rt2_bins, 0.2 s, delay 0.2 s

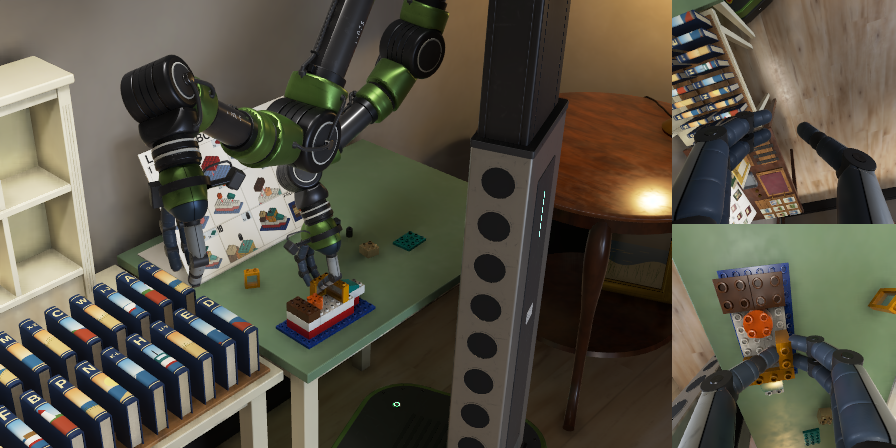R 208 201 823, 9 -5 -99, 93 -35 10, 9, tips 0 -12 143, 12 13 146, -12 14 145. L 114 782 1227, 0 0 -100, -77 64 0, 28, tips 0 23 145, 12 -22 147, -12 -21 146. Base. Camera -534 1718 1967, 36 -78 -51, -91 -42 1

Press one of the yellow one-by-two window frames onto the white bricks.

0 129 130 133 128 128 128 255 128 119 134 128 137 133 128 137 132 128 128 128 128 128 128 199 128 128 128 128 128 128 128 128 128 128 128 128
